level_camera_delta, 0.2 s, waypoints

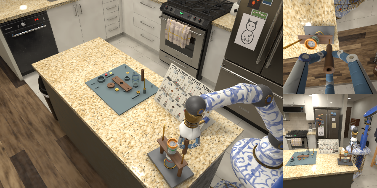R 197 848 579, 0 100 0, 3 0 -100, 15, tips 0 -17 146, 13 7 146, -13 7 146. Base. Camera 1163, 0 68 73, 100 0 0

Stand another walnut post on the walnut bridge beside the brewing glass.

R500533500500500500485t499510495i494493496m508494495 B500500500
